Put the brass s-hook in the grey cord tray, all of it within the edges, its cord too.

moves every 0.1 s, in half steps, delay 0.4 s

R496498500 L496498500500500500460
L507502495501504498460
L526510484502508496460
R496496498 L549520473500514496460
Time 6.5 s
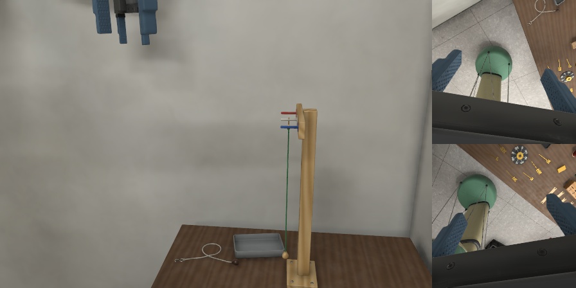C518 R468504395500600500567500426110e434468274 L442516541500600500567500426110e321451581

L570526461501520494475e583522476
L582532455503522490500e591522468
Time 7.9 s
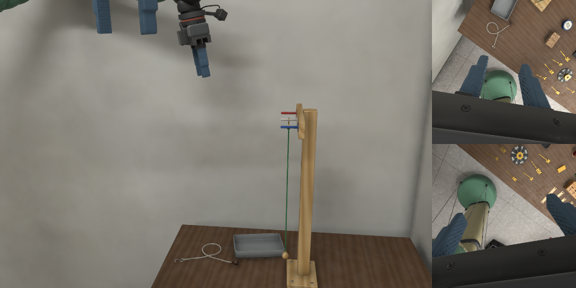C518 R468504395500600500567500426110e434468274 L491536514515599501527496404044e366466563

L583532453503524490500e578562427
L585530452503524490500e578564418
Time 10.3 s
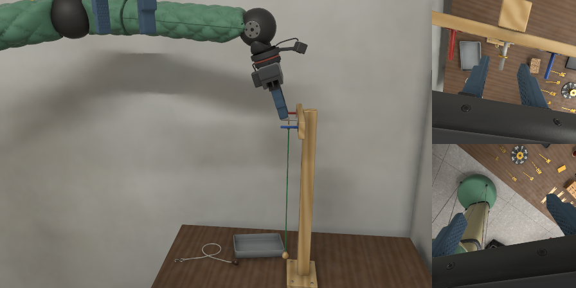C518 R468504395500600500567500426110e434468275 L541559488530595495484500401040e402494527

L494498499
hold
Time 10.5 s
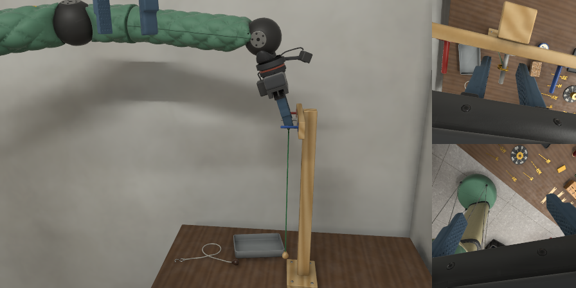C518 R468504395500600500567500426110e434468275 L544565487530595495484500401036e403499524

L496498498500500500496
hold
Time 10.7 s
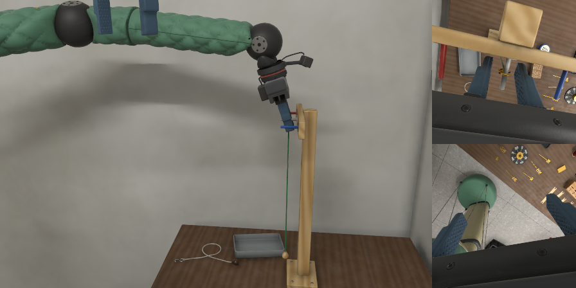C518 R468504395500600500567500426110e434468275 L544567488530595495484500401032e404500524

L496496500500500500496
hold
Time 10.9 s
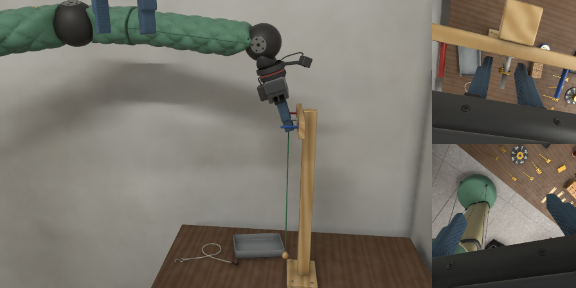C518 R468504395500600500567500426110e434467275 L544566488531595495484500401032e404499524

L495496502500500500496
hold
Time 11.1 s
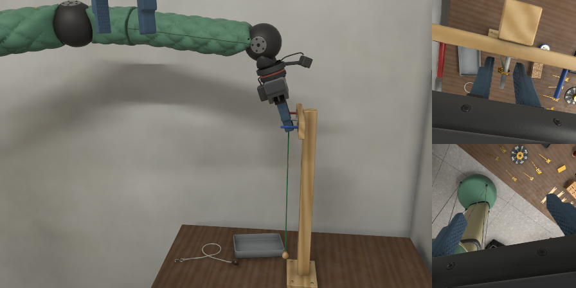C518 R468504395500600500567500426110e434468275 L544567487531595495484500401028e404500523

L494496499500500500496
hold
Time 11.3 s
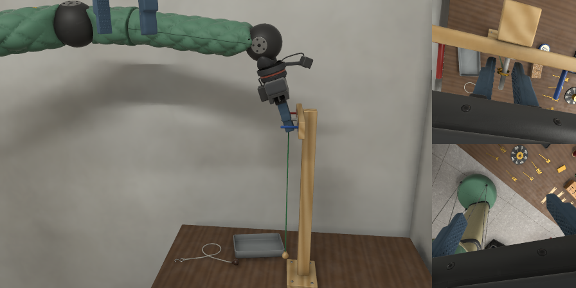C518 R468504395500600500567500426110e434468275 L544567487530595495484500401024e404500523

L496496500500500500496
hold
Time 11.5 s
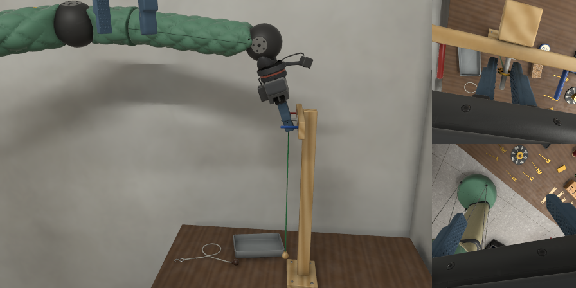C518 R468504395500600500567500426110e434468275 L544567488530595495484500401020e404500523

L496496500499500497496
hold
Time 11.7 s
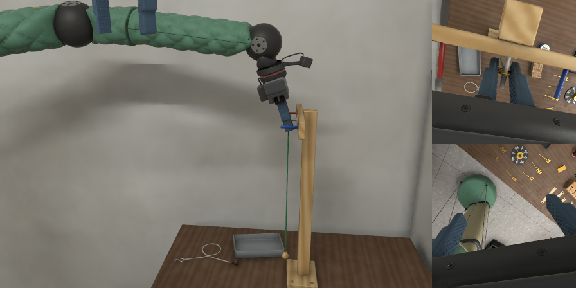C518 R468504395500600500567500426110e434468275 L544567488530595495484500401016e404500523

L496496500500500500500
L496496500
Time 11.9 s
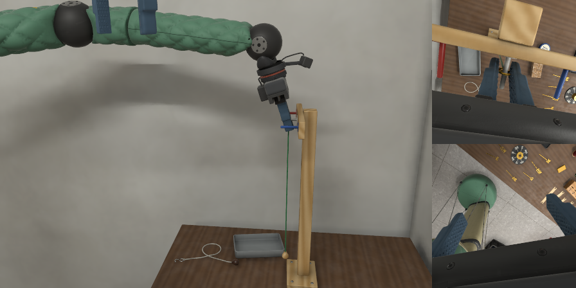C518 R468504395500600500567500426110e434468275 L544567488530595495484500401015e404500523

hold
hold
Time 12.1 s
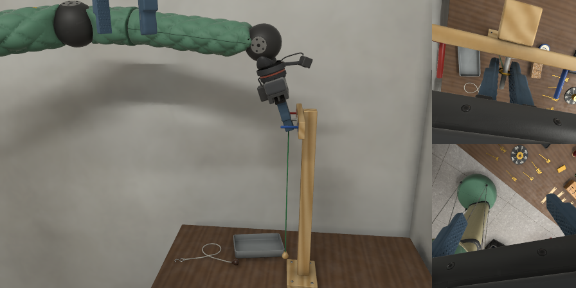C518 R468504395500600500567500426110e434468275 L544567487531595495484500401015e404500524

L490494502
L483494503
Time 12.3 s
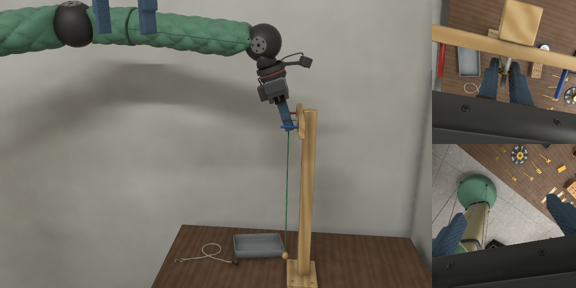C518 R468504395500600500567500426110e434468275 L544567488531595495484500401015e404500524

L476494504
L469494505
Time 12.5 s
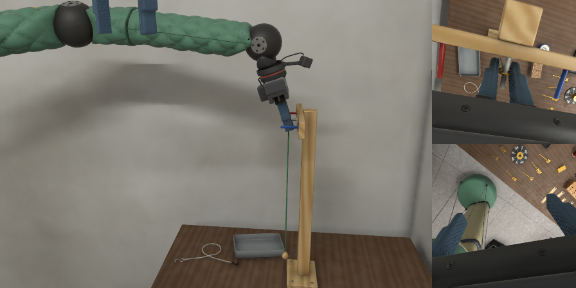C518 R468504395500600500567500426110e434468275 L544567488531595495484500401015e404500523

L462494506
L459492507
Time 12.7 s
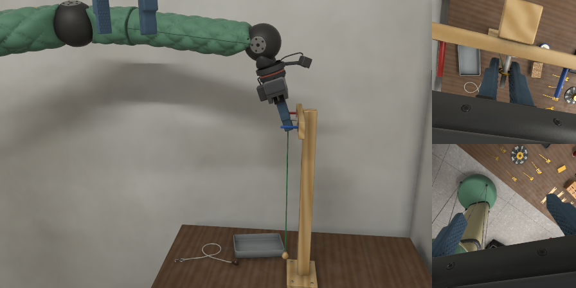C518 R468504395500600500567500426110e434468275 L544567488531595495484500401015e404500524

L462478510e492490512
L465460512499500502500
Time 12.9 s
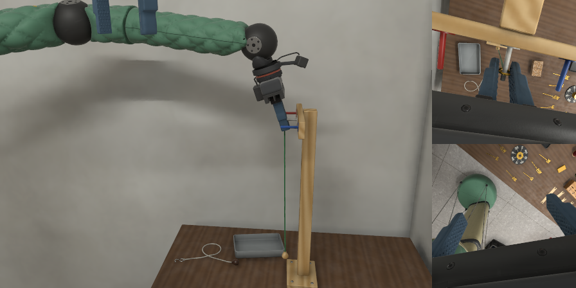C518 R468504395500600500567500426110e434468275 L541566488531595495484500401015e402499527

L471440515501500503500
L475428524501500503500
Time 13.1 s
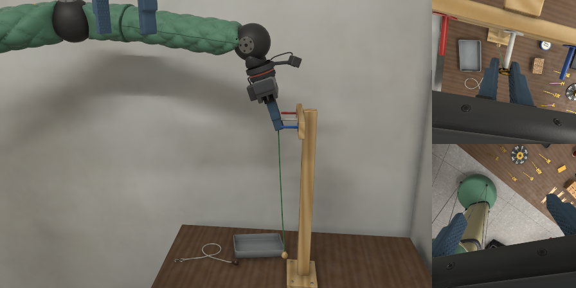C518 R468504395500600500567500426110e434468275 L537566489531595495484500401015e400497531

L476438531500500504500e496482498
L475458539
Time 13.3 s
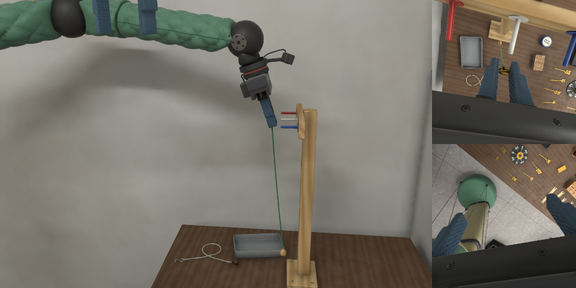C518 R468504395500600500567500426110e434468275 L533563490531595495484500401015e397494535

L476476546
L476492550499500502500
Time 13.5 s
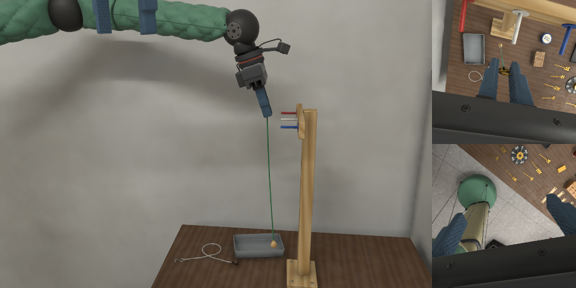C518 R468504395500600500567500426110e434468274 L531558491530595495484500401015e395490538

L478504554
L486510553e501520507
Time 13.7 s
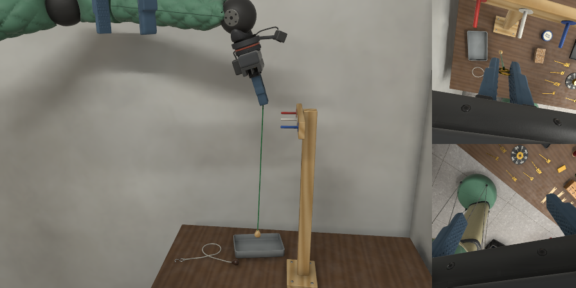C518 R468504395500600500567500426110e434468275 L528550496529596495484500401015e393486540

L499520548
L510530545502500501500
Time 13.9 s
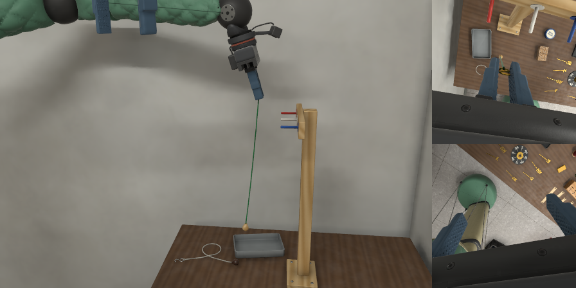C518 R468504395500600500567500426110e434468275 L526549501528596495484500401015e390485543

L521542539
L530542534
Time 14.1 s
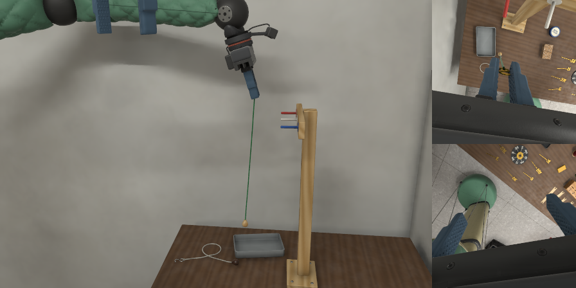C518 R468504395500600500567500426110e434468275 L524550507528596495484499401015e388486547

L533542529
L531532524
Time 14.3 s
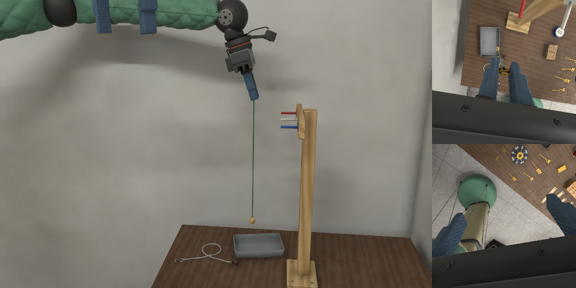C518 R468504395500600500567500426110e434468274 L525552511528596495484499401015e387487549

L523524518e534538452
L514512513
